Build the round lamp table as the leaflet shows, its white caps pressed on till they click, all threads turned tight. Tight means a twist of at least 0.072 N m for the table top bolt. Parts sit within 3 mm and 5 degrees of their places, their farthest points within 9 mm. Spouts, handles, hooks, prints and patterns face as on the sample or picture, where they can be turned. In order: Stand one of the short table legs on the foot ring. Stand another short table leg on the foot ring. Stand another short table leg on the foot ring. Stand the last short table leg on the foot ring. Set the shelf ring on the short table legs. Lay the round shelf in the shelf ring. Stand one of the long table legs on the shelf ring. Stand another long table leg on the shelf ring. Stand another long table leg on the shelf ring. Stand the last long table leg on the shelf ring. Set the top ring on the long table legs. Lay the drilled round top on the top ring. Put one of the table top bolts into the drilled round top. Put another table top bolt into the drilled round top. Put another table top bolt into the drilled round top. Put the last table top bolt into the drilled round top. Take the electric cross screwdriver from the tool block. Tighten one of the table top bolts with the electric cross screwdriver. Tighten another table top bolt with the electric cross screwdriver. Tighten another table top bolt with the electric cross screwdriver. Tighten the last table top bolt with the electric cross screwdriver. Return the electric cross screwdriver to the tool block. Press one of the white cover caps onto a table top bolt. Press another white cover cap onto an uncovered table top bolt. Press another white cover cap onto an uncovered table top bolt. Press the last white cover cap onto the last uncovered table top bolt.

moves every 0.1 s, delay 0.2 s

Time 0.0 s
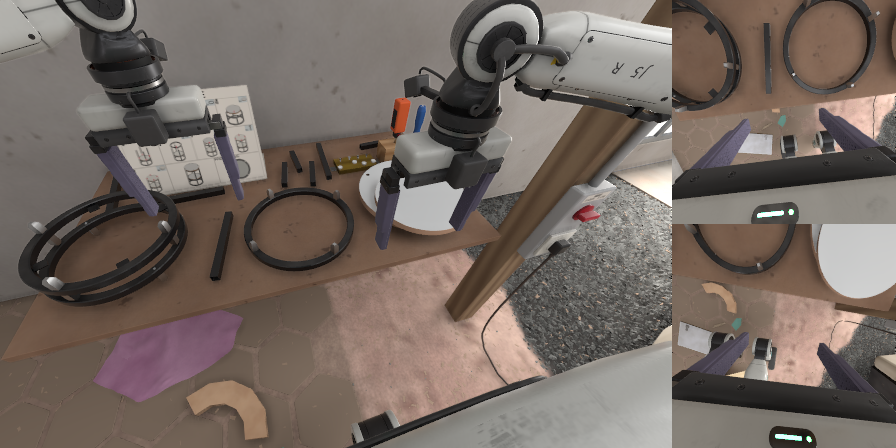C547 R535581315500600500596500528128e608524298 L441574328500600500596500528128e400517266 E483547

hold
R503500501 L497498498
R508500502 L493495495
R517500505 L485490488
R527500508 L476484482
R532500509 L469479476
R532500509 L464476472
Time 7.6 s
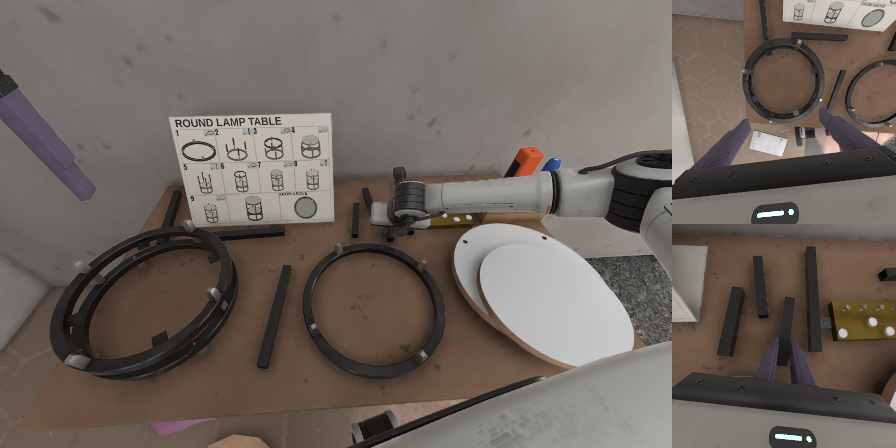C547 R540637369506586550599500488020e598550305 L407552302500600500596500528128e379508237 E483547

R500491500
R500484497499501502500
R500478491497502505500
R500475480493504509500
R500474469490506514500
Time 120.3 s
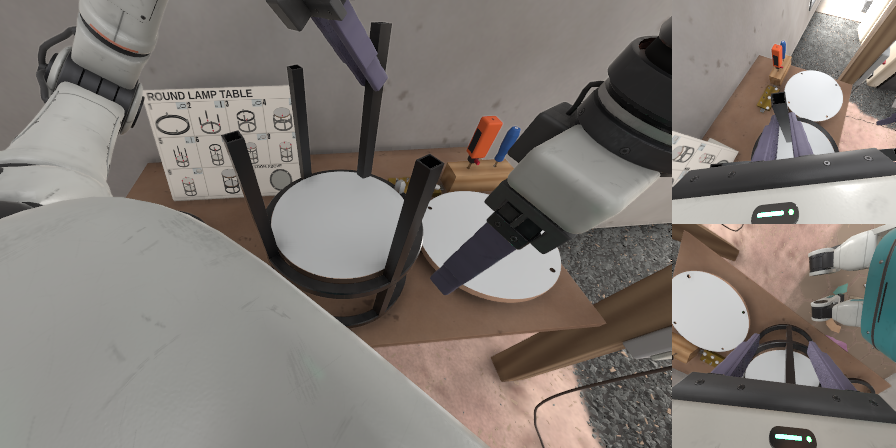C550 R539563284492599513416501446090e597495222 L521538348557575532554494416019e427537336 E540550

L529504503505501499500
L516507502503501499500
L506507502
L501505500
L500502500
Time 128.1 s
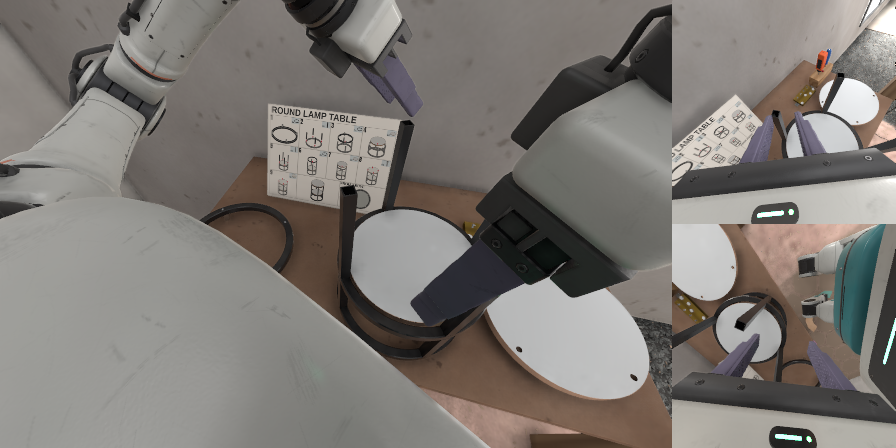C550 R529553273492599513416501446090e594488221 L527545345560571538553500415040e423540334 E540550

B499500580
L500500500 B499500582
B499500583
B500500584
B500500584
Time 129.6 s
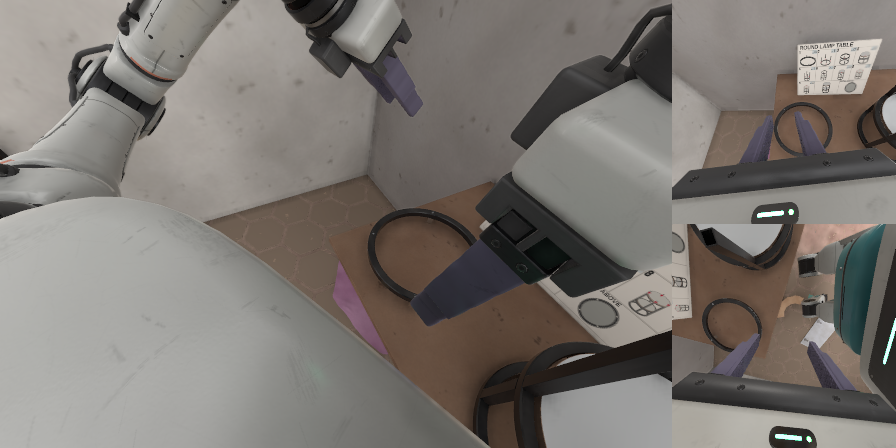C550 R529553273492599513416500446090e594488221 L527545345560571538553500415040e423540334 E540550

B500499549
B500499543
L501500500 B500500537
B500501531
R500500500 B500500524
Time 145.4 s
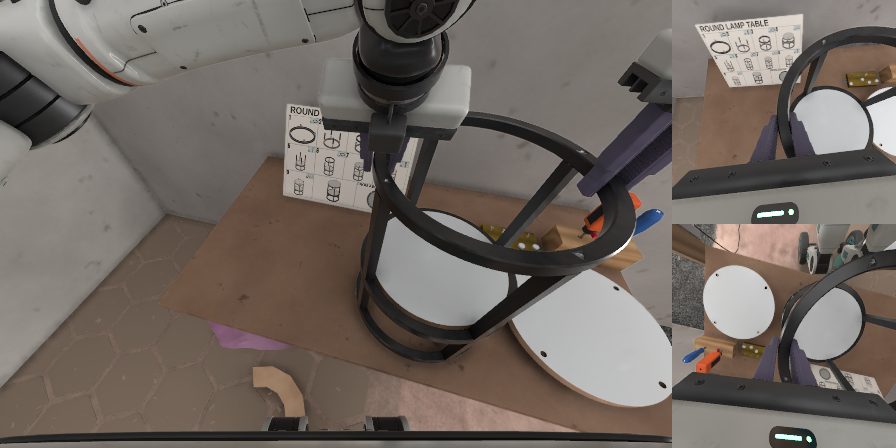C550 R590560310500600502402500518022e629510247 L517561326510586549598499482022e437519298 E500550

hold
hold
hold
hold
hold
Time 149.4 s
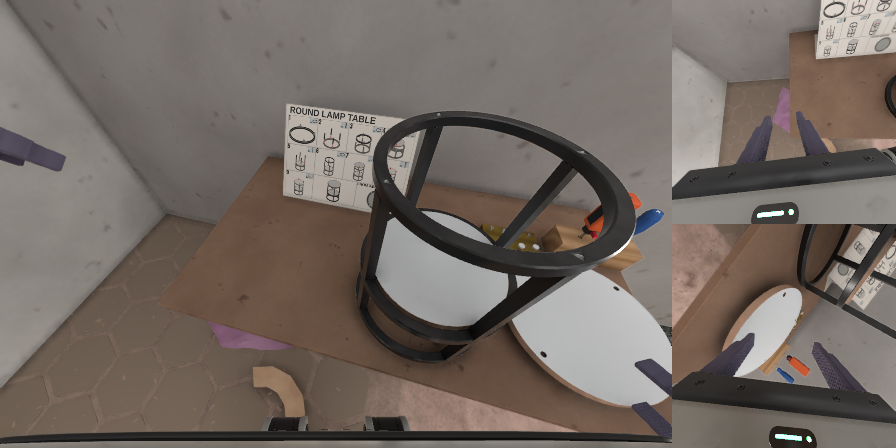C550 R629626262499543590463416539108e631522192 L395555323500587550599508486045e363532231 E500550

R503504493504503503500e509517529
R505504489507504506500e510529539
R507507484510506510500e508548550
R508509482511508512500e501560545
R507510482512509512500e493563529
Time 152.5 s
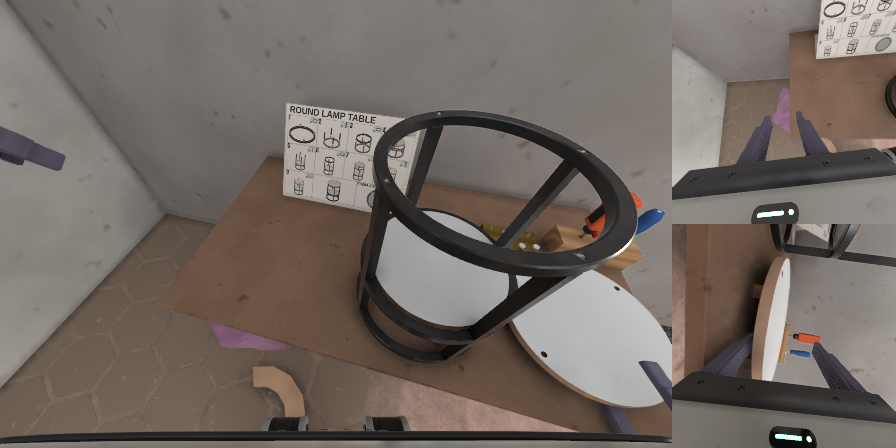C550 R638641270513511598501401511108e634560222 L395555323500587550599508486045e363532231 E500550

R500500500499500500460
R500500500499500500460
R500500500500500500460
hold
R500499500501500500460
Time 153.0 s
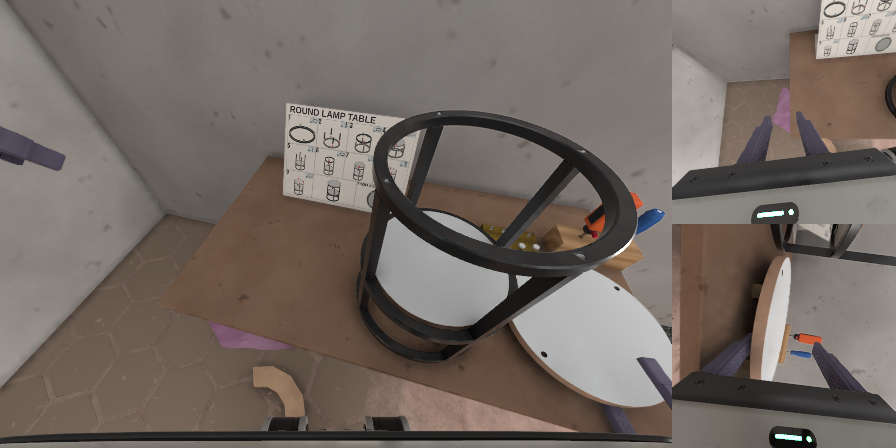C550 R638641270513512598501401512098e634560222 L395555323500587550599508486045e363532231 E500550

R500498500500500500460
R500498501500500500460
R500499501500500500460
R500499501500500500460
R500499500499500500470
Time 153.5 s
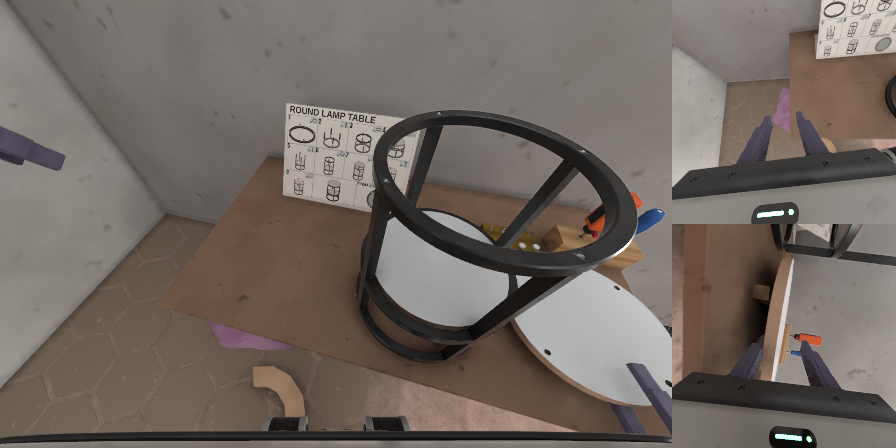C550 R638641270513511598501401511041e634560222 L395555323500587550599508486045e362532231 E500550

hold
hold
hold
hold
R500498500502500499500
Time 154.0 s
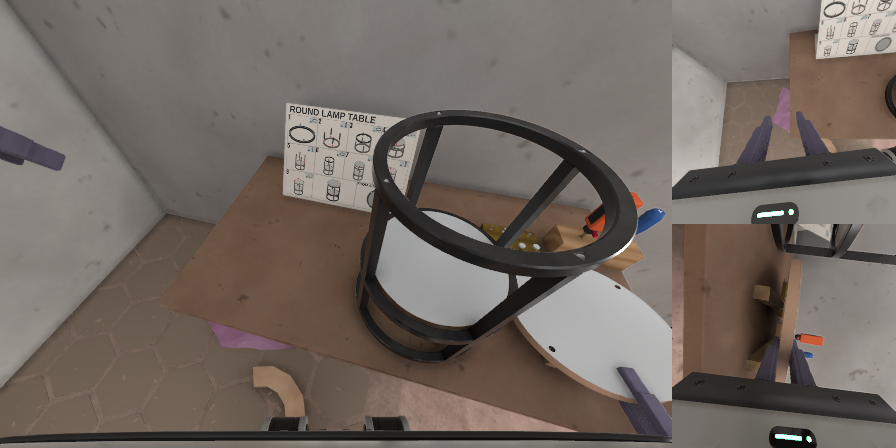C550 R638641270513513598502401513018e634559222 L395555323500587550599508486045e362532231 E500550

R500496500
R500492500503500498500
R500486500505500498500
R500481500508500498500
R501474501512500498500
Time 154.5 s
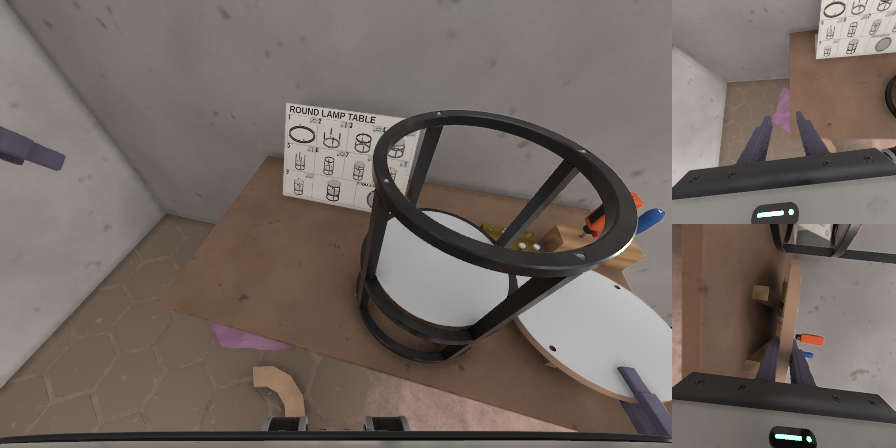C550 R638640270513514598502401514018e635557222 L395555323500587550599508486045e362532231 E500550

R501469501514499499500
R502465497512498501500
R504460494510497502500
R507454491509496504500
R508450488508495506500
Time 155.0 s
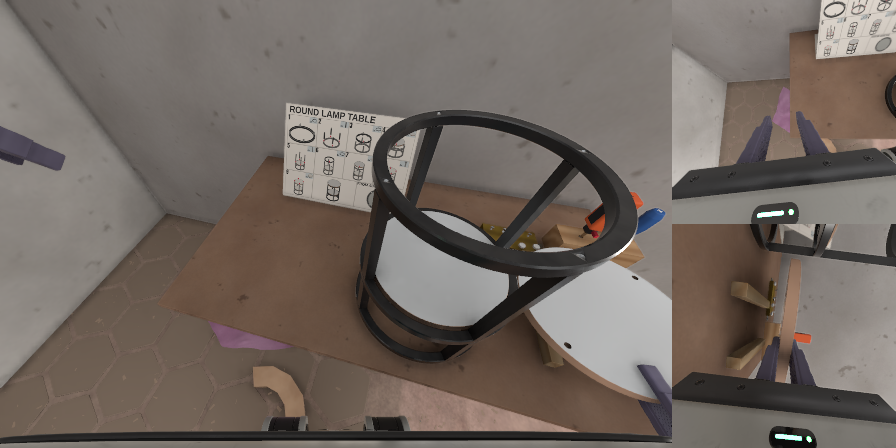C550 R639628269511507599504400507018e636549220 L395555323500587550599508486045e362532231 E500550

R507448487508494506500
R506447487508494506500
R505445487507493506500
R503446486507493506500
R500446486507493506500e496474497
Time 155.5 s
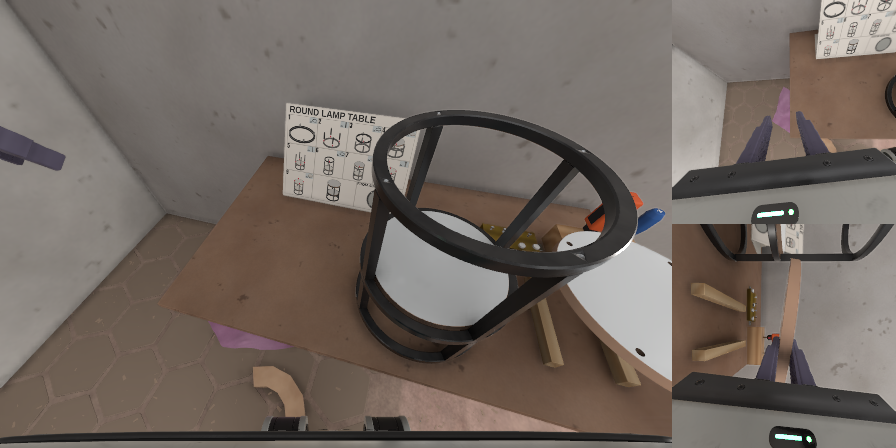C550 R642603262499506600516401506018e637526219 L395555323500587550599508486045e362532231 E500550

R499446487507492506500e494472493
R497444488506492505500e490467486
R493445489506492505500e487467480
R489445489506492505500e484468474
R487446489506490505500e480470470
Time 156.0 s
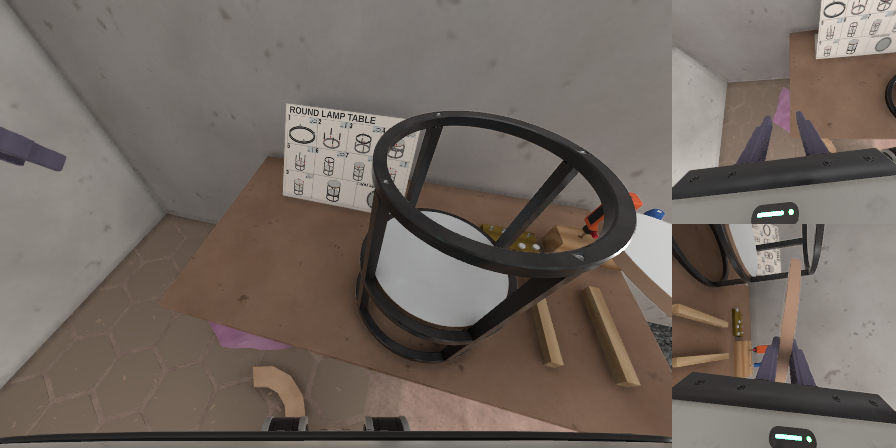C550 R642577254482506598525404511018e631504215 L395555323500587550599508486045e362532231 E500550

R483448491506490504500e477472467
R479449495507489503500e474475466
R474451501508488501500e476479473
R471456507509486499500e481483487
R468464516510485497500e488487498
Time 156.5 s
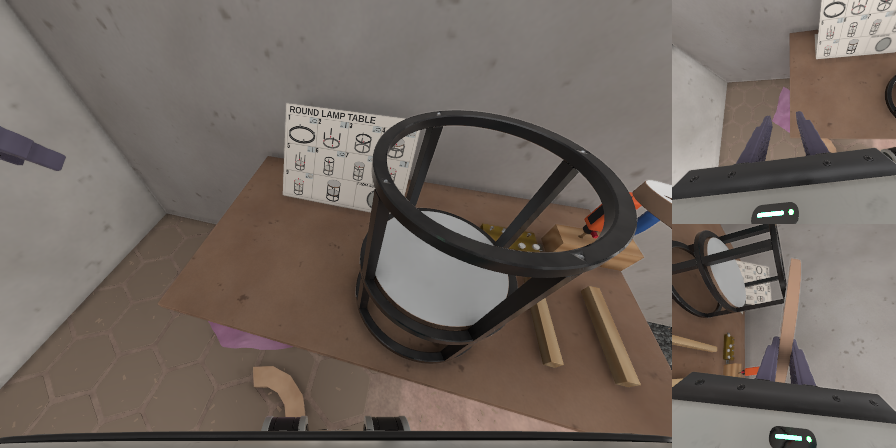C550 R633552250461506592527405518018e616485202 L395555323500587550599508487045e362532231 E500550

R466473525511485497500e493492503
R467483531512486496500e498498503
R468491535512487495500e504504504
R470496538513487496500e510508505
R470498540513487497500e516513507
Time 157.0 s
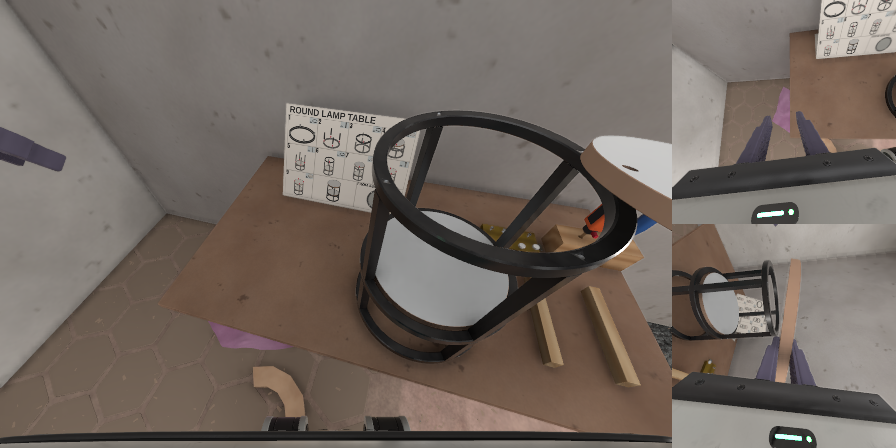C550 R616539262437506577510402515018e610478205 L395555323500587550599508487045e362532231 E500550

R471498540512488499500e519516509
R472497540510488501500
R473494540508487503500
R475493539507487505500
R479494534506489506500
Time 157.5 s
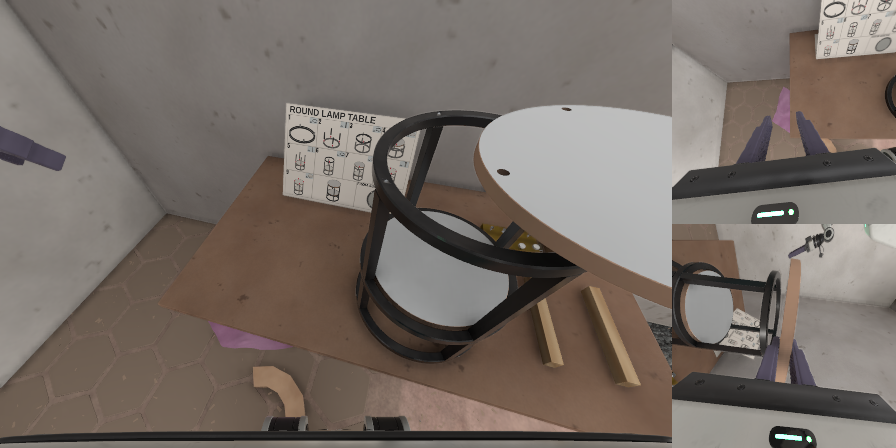C550 R600541284419507558495400505018e616482213 L395555323500587550599508486045e362532231 E500550

R484497527505492507500e519522522
R490500518504495507500
R495502510503498507500
R499502504
R500500501
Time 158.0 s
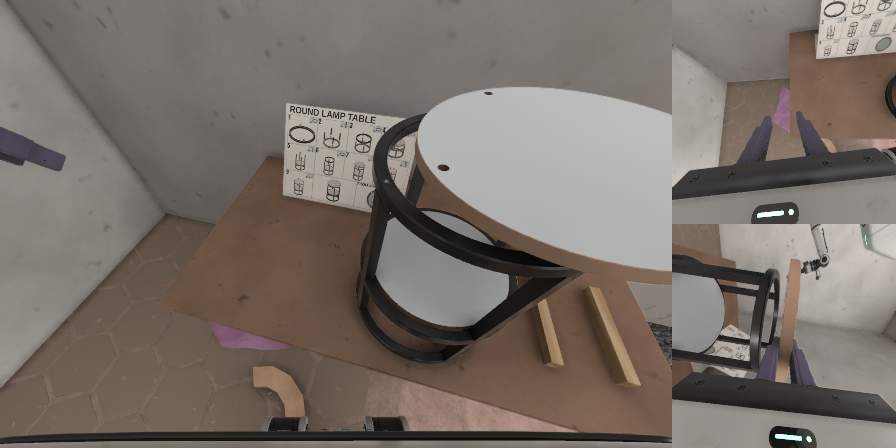C550 R591542298409506542495400502018e622488222 L395555323500587549599508486045e362532231 E500550

R500498500503500507500
R499496499504500508500
R499496499504500508500
R499495500504500508500
hold
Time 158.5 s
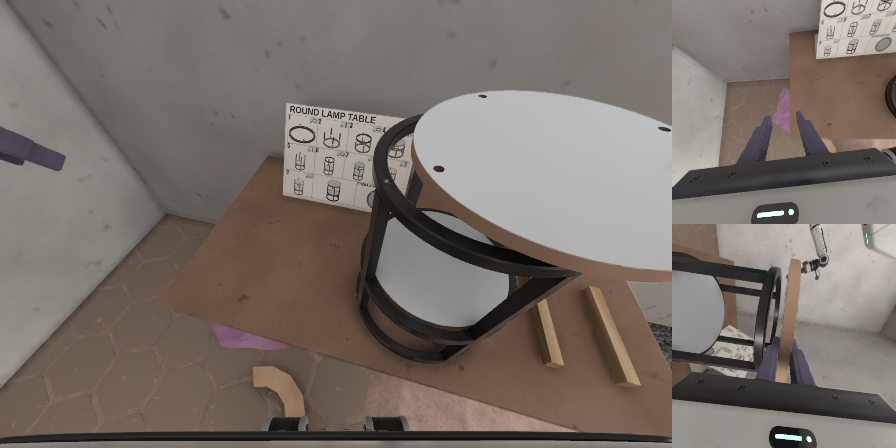C550 R591544298410503542497400501018e623490223 L395555323500587550599508486045e362532231 E500550

hold
R499495499503500506500
hold
R500496499
R500497499
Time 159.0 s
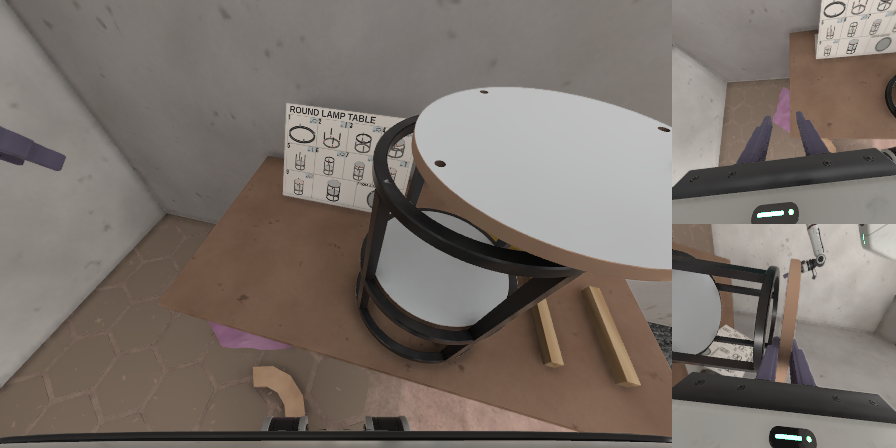C550 R591544298409501542499400500018e624491223 L395555323500587550599508486045e362532231 E500550

R499499499503500506500
R499502499503500507500
R499504499
R499506499
R499505499503500506500
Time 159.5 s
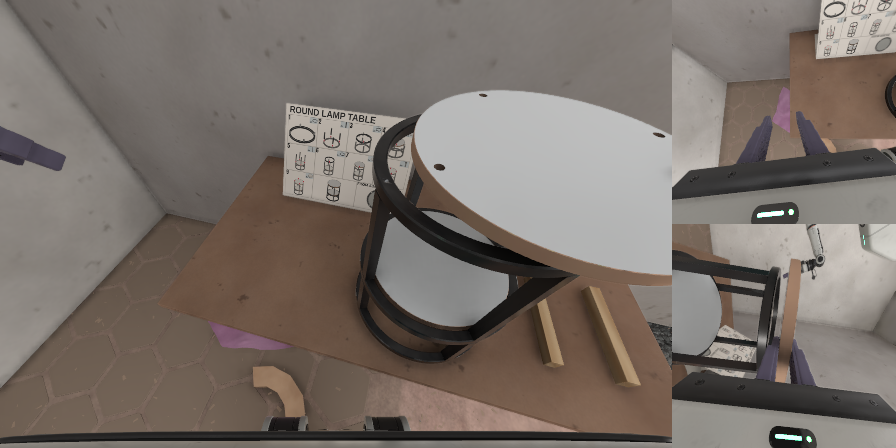C550 R591547298409499542501400500018e625494223 L395555323500587550599508486045e362532231 E500550

R499503500
R499501500
R499500499
R499499499
hold
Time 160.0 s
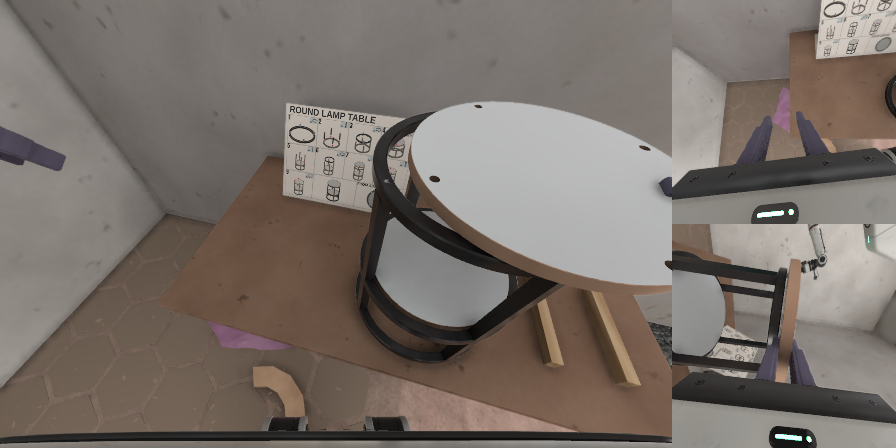C550 R591551298410499543501400500018e627496224 L395555323500587550599508486045e362532231 E500550

hold
R499497499
hold
hold
R500498500
hold
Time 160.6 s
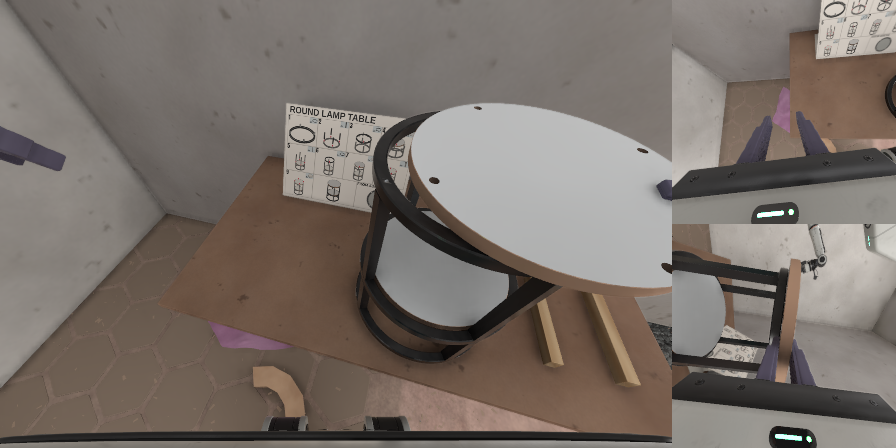C550 R591551298410498543501400499018e628497224 L395555323500587550599508486045e362532231 E500550

hold
hold
R500500500500500499510
hold
hold
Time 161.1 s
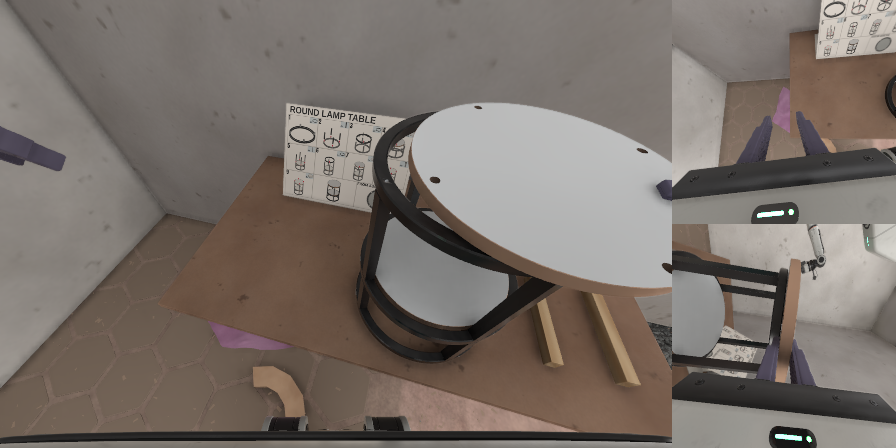C550 R591551298409498542501400499018e627496224 L395555323500587550599508486045e362532231 E500550

R500500499
hold
hold
R503501499 L500500500
R510500496
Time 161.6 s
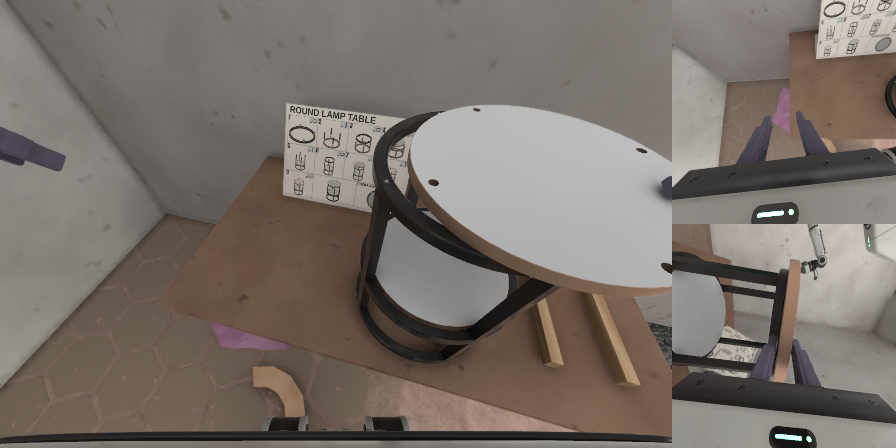C550 R591551298409499542501400499028e628497224 L395555323500587550599508486045e363532231 E500550

R517500493499501499500
R524500491
R524501490
R517501493
R508500497
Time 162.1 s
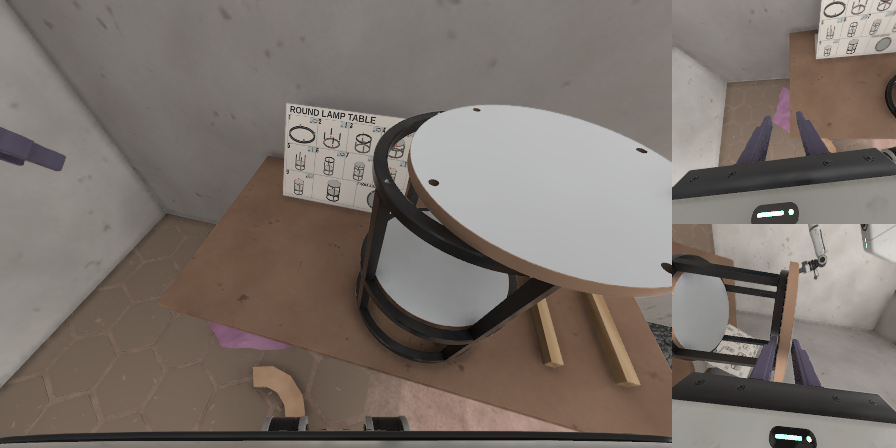C550 R599551295410500543500400500028e628498224 L395555323500587550599508486045e363532231 E500550

R502500499
hold
R500500500
R500500500500500500472
hold
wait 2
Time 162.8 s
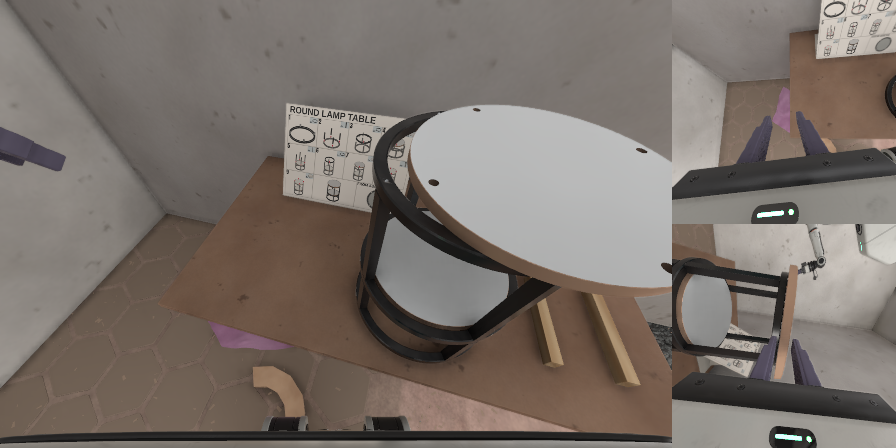C550 R602551293410500543500400500028e628498224 L395555323500587550599508486045e363532231 E500550

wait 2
R499500501
R495500502
R491500504
R485500506
R482500508
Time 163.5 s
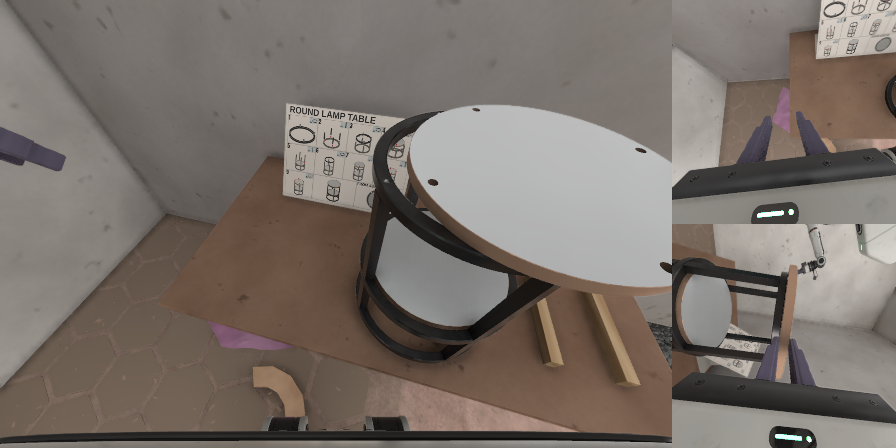C550 R601551294410500543500400500018e628498224 L395555323500587550599508486045e362532231 E500550

R481500508
R483500507
R485500506
R488500505
R492500503
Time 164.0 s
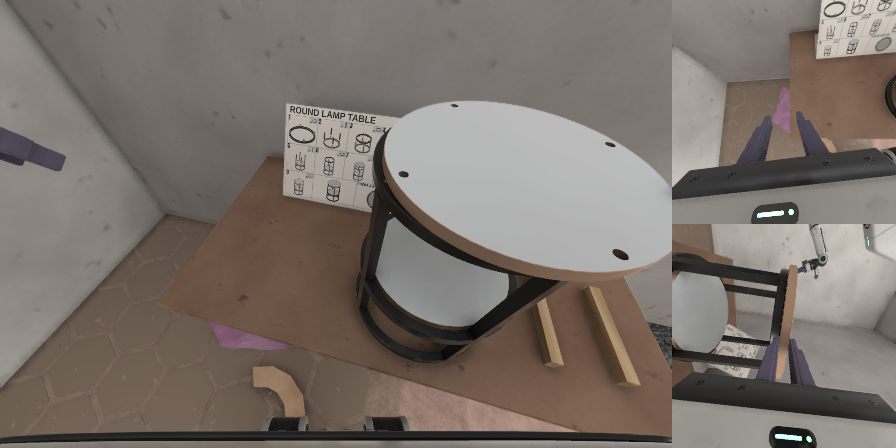C550 R593551298410500543500400500018e627496224 L395555323500587550599508487045e362532231 E500550

R495500502
hold
hold
hold
hold
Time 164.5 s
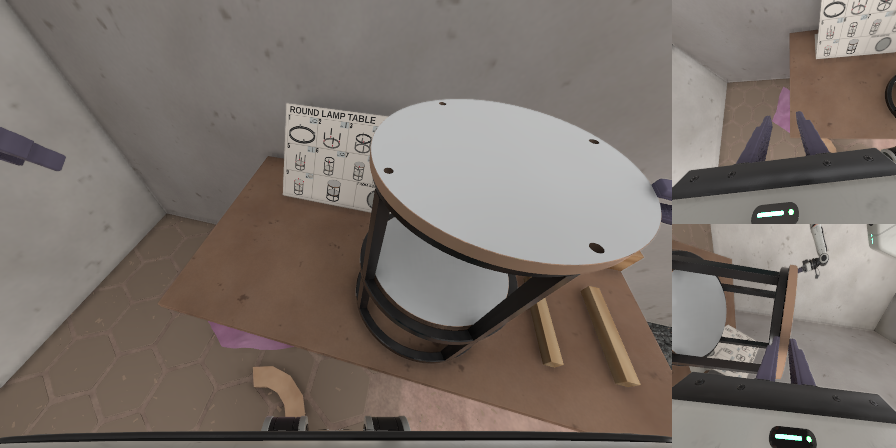C550 R590551299410500543500400500018e627496225 L395555323500587550599508486045e362532231 E500550

hold
R501500499
R504500499
R507500497
R509500497
hold
R502500500
R498500502
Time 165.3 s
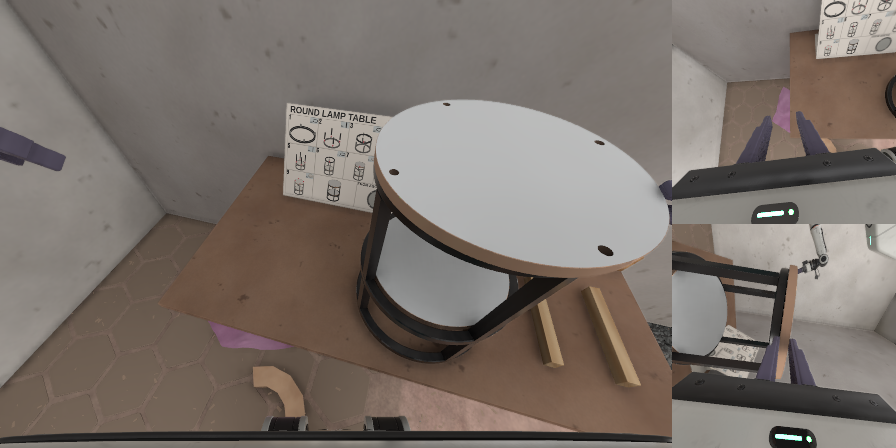C550 R592551298410500543500400500018e627496225 L395555323500587550599508486045e363532231 E500550

R495500503
R494500503
R495500503
R496500502
hold
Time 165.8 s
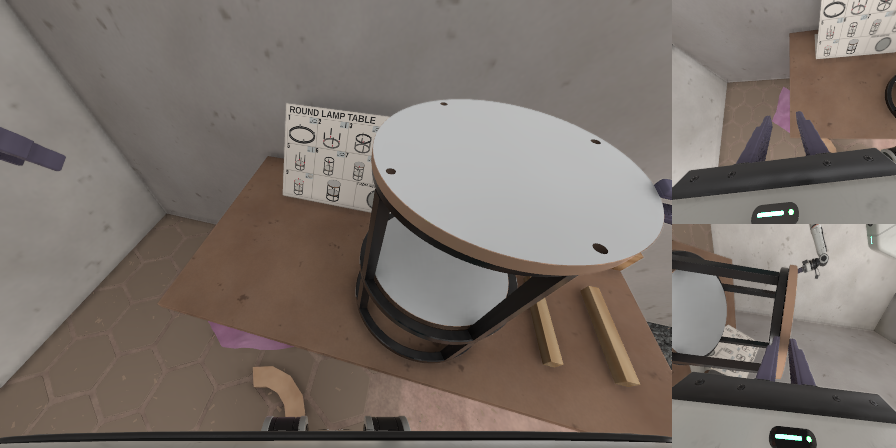C550 R590551299410500543500400500018e627496225 L395555323500587550599508486045e362532231 E500550

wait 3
R501500499
R503500498
R507500497
R509500496
hold
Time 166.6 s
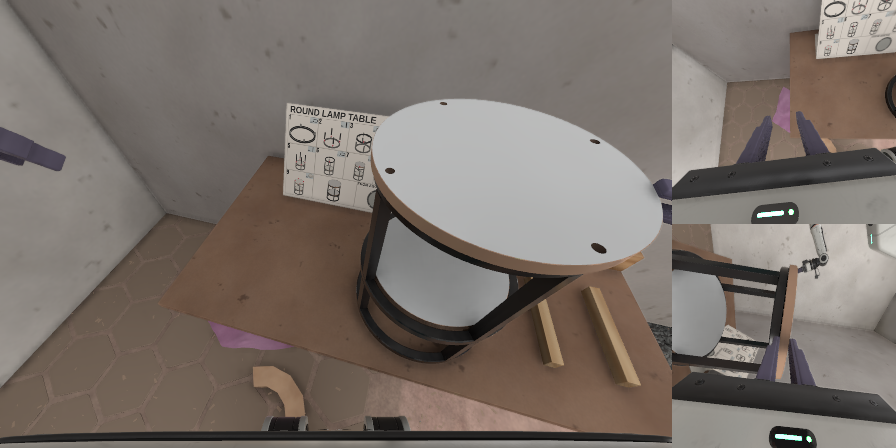C550 R591551299410500543500400500018e627496225 L395555323500587550599508486045e363532231 E500550

R502500499
R498500501
R495500503
R494500503
R494500503
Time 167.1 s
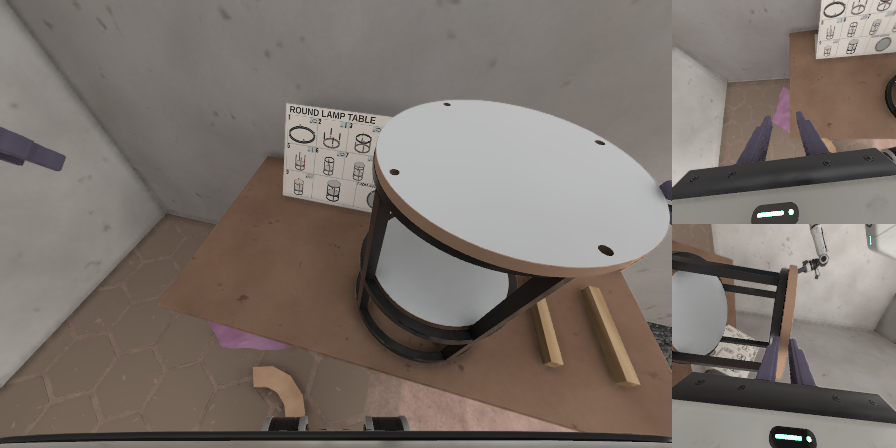C550 R591551299410500543500400500018e627496225 L395555323500587550599508486045e362532231 E500550

hold
hold
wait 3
R501500500
R503500499
R506500497
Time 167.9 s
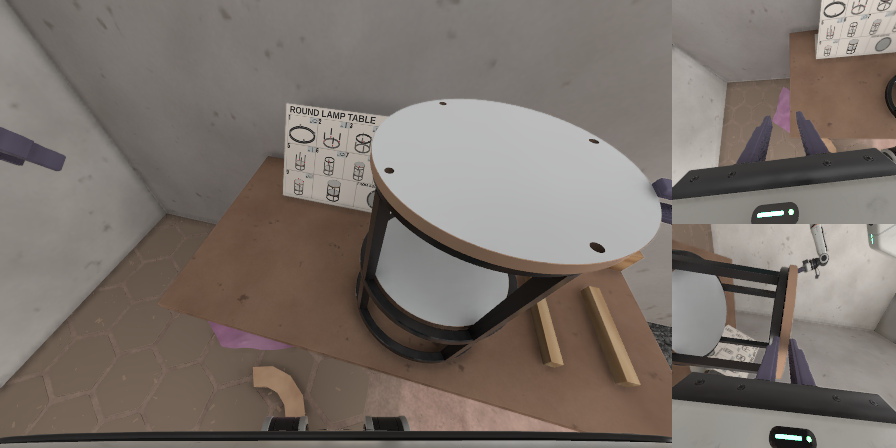C550 R590551299410500543500400500018e627496225 L395555323500587550599508486045e363532231 E500550

R509500496
R506500497
R502500499
R498500501
R495500503
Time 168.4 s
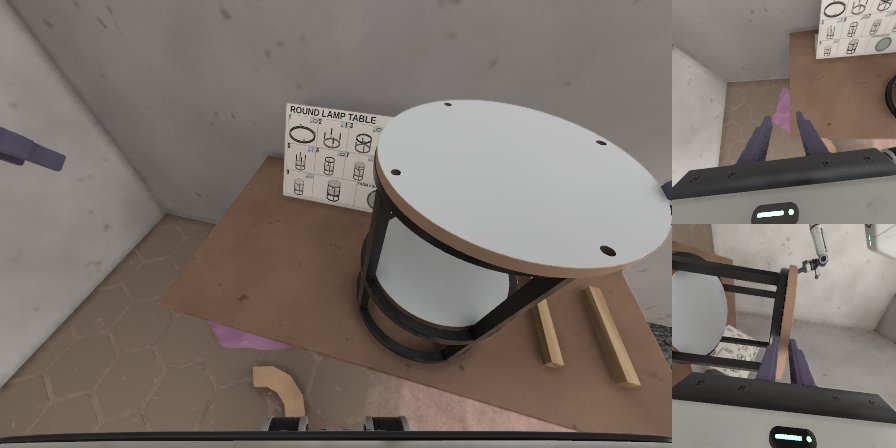C550 R592551298410500543500400500018e627496225 L395555323500587550599508486045e363532231 E500550

R494500503
R494500503
hold
hold
hold
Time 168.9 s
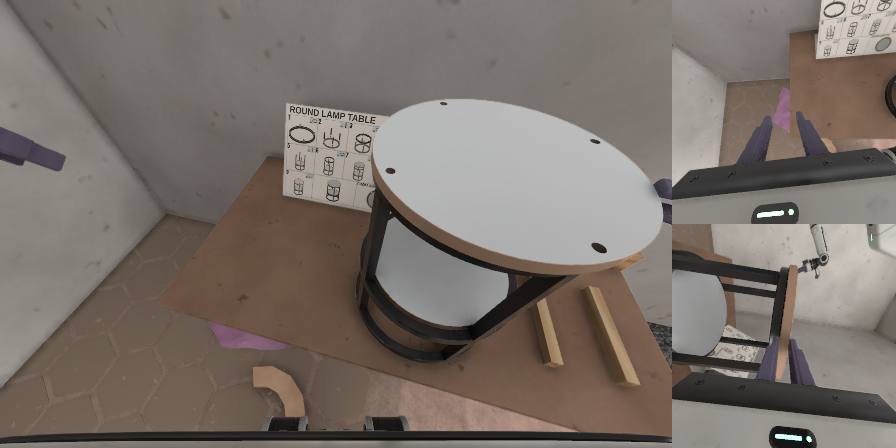C550 R590551299410500543500400500018e627496225 L395555323500587550599508486045e362532231 E500550

hold
hold
R500500500
hold
hold
hold
R500500500500500500512
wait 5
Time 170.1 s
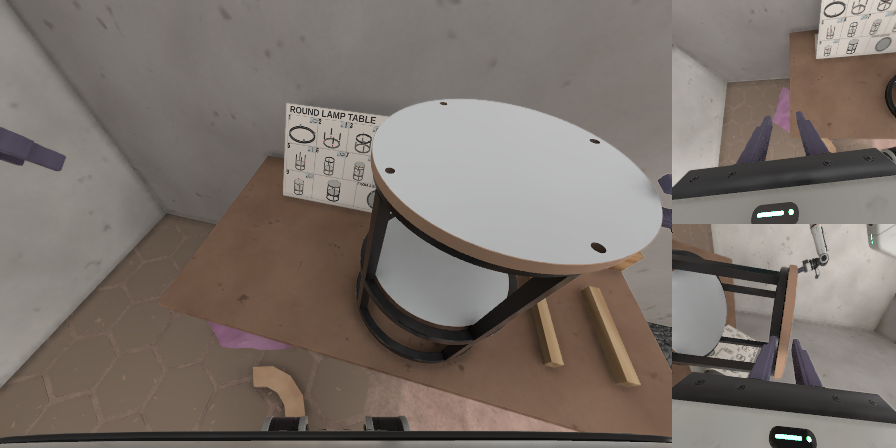C550 R590551299410500543500400500030e627496225 L395555323500587550599508486045e363532231 E500550

hold
R503500499
R507500497
R511500494
R513500494
R511499495
R507500497
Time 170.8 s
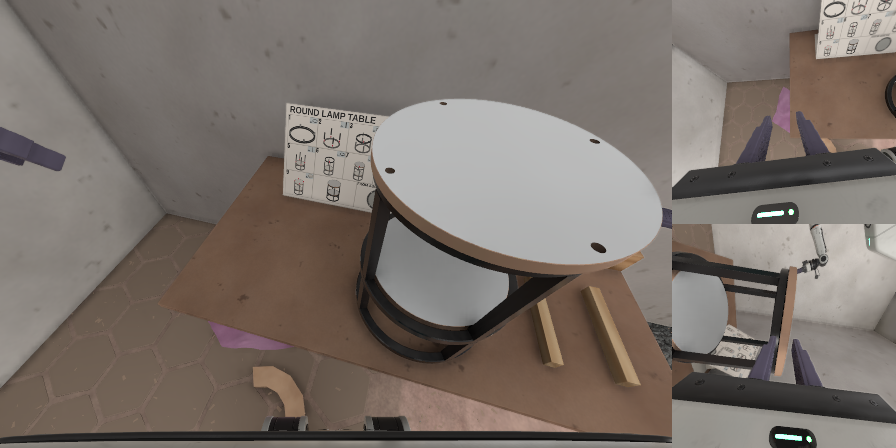C550 R595551297410500543500400500030e627497225 L395555323500587550599508486045e363532231 E500550

R503500498
hold
hold
hold
B505500492
B516500477
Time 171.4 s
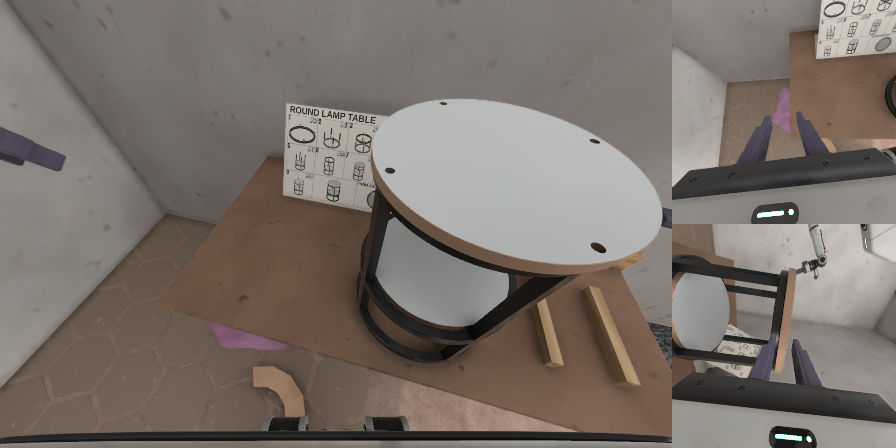C550 R597551296410500543500400500030e628497224 L395555323500587550599508486045e363532231 E500550

R501501501 L501501502 B528499459
B537498446
L502501502 B541498441
R501500500 B540498443
B533498451
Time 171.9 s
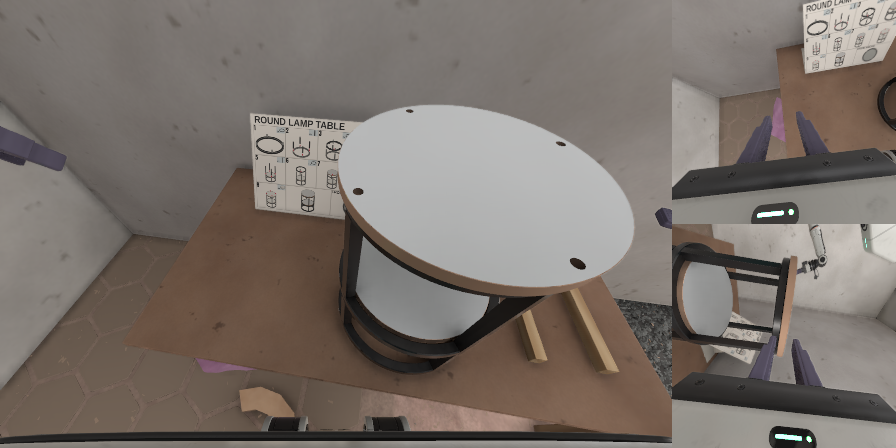C550 R597551296410500543500400500030e627497224 L395555323500587550599508486045e363532231 E500550

L499499499 B522499466
B509500485
R498499499 L498499497
hold
hold
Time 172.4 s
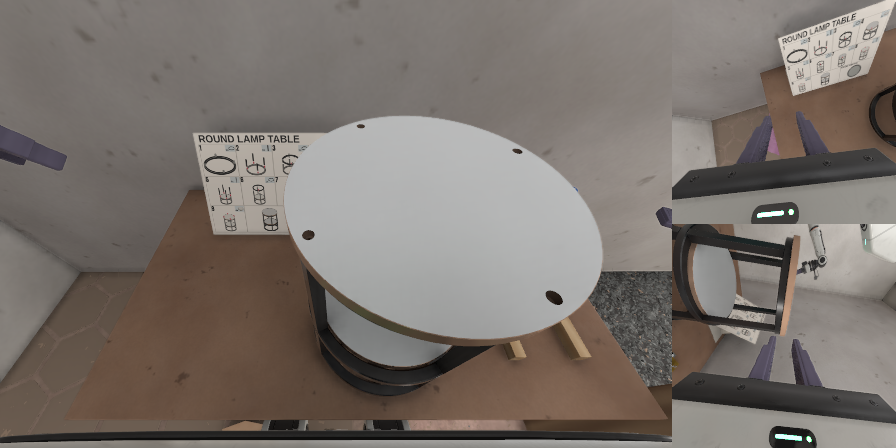C550 R597551296410500543500400500030e628497224 L395555323500587549599508487045e363532231 E500550

hold
L500500500
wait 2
R500504498502501497540 L507499499499503501540
R499509495504503492540 L516498497497507502540
R499515490507505486540 L530495494495513504540
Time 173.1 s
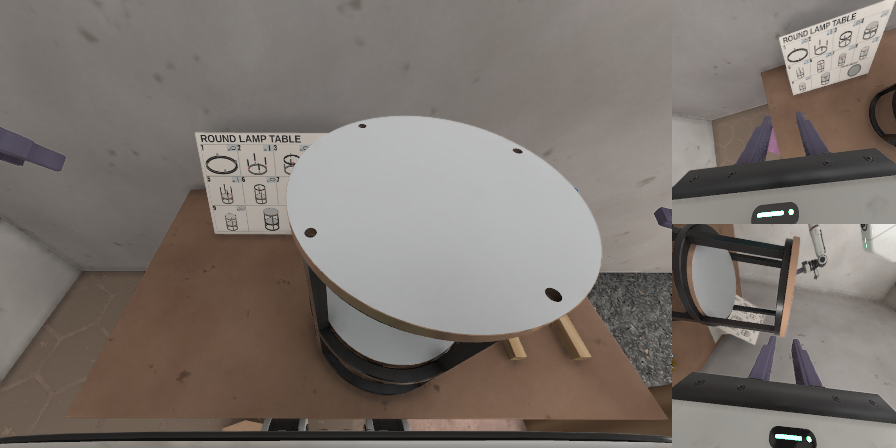C550 R597551296410500543500400499030e627497224 L395555322500587549599508486045e363532232 E500550

R498522487510507480540 L541493491494519505538
R498528485513508475524 L551491489493523506500
R498531485515508472500 L556491488492526506500
R498532488517507471500 L558491488492527505500e516483540
R497532490517506471500 L558491487492528503500
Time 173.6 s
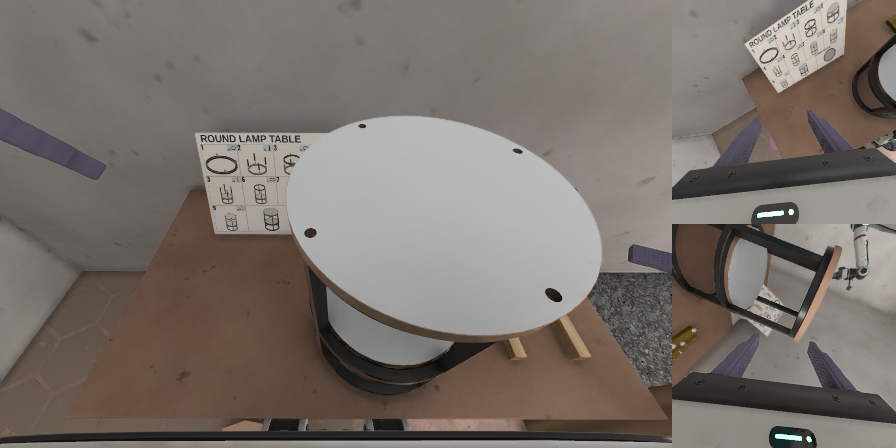C550 R596563290420521556465408484091e621487216 L416552318506592539588513454090e367527248 E500550

R498532493518506470500 L558490487493528502500
R499531498519506470500 L558490488494528502500
R501530503520505470500e507522466 L558489488494528501500
R504529508520503470500e512533466 L558489487494528500500
R506527513520502470500 L558490487495528498500
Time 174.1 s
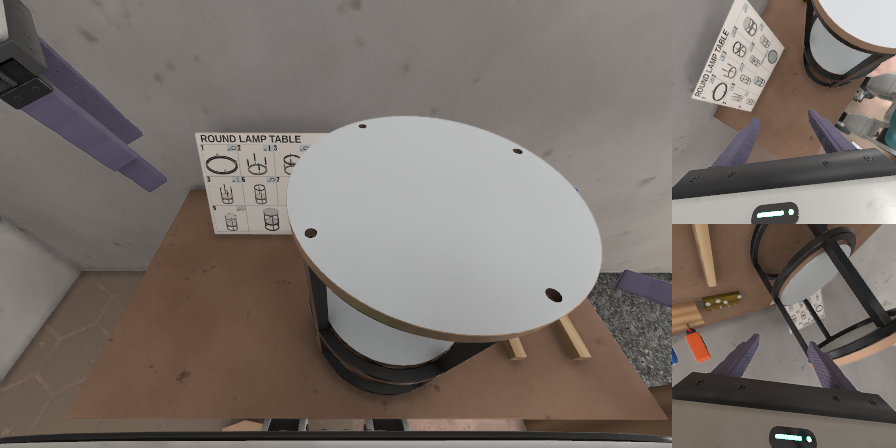C550 R595580286445536575420450466091e620491200 L447547311516597520551509415090e381518270 E500550

R506524517519502471500 L556491488496527497500e535490529
R505520522517500470500 L549494490497524497500e532492523
R505515526514498469500 L539498491498519497500
R504507529509496468500 L525504495499512498500
R502500530504495468500 L513508497499506498500
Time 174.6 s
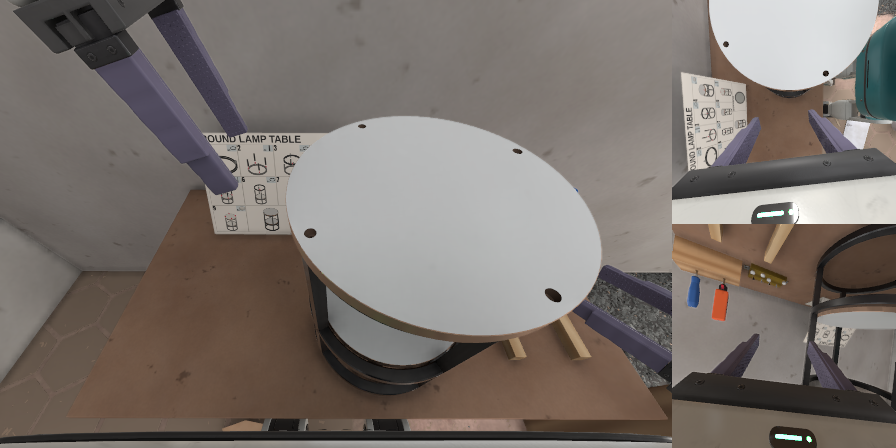C550 R597593296467531589408512462091e627515189 L476542304524597502505501400090e399513285 E500550

R498492527499493471500 L505508499500503499500
R496486523494492475500 L501506500
R496481518490492478500e503516502
R494477515487491481500e508503517
R491474510484490483500
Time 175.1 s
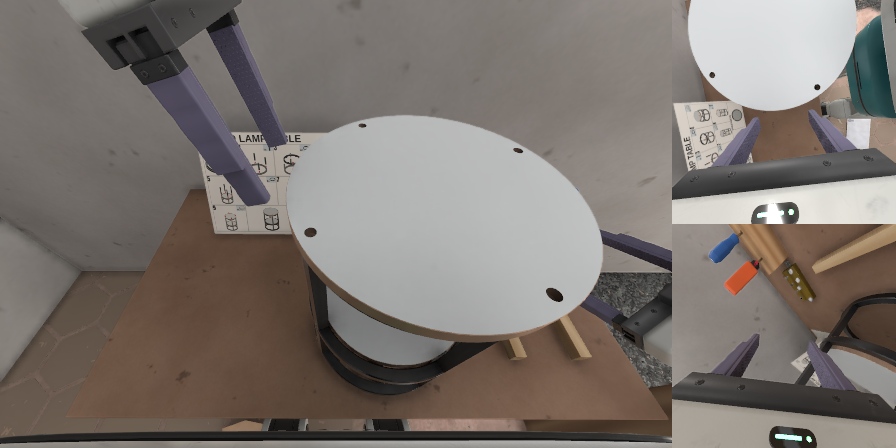C550 R597589310475546585433555451091e629528186 L482545303526597499495500400090e401515286 E500550

R486470504481488485500
R483463498480487487500
R480459493479487490500
R478457488478487492500
R477455484477487494500
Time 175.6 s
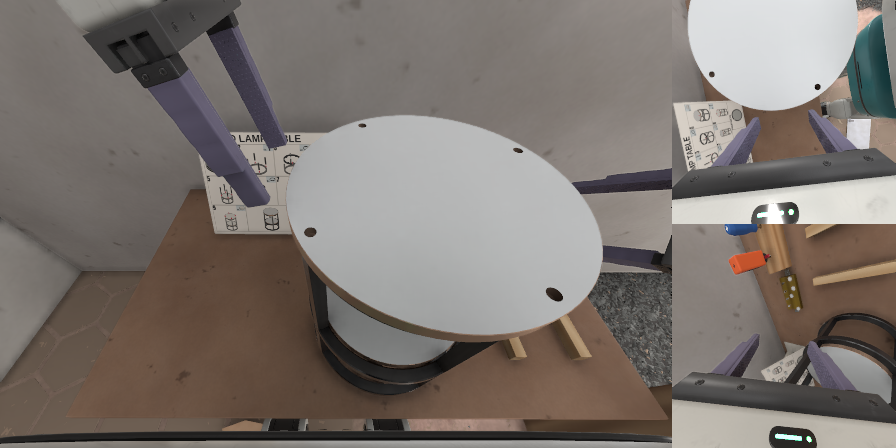C550 R589572313476577559463549421091e636530208 L482545303526597499495500400090e401515286 E500550

R476454480476487496500e491506591
R476456479477488497500e481493584
R479464481480489498500e480484561
R484475484484492498500e485475533
R491489490490496499500e492480513
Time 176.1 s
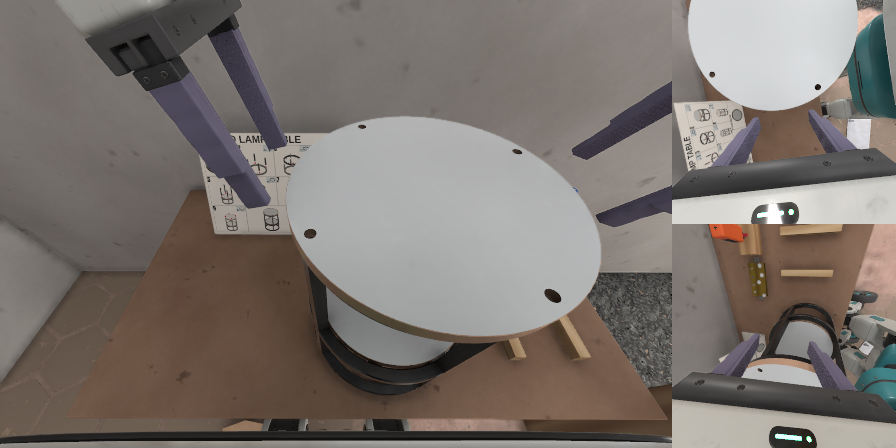C550 R576548303473595516489514402091e632530251 L482545303526597499495500400090e400515286 E500550

R495499495495498500500
R498505498
R500505500
R501503500
hold
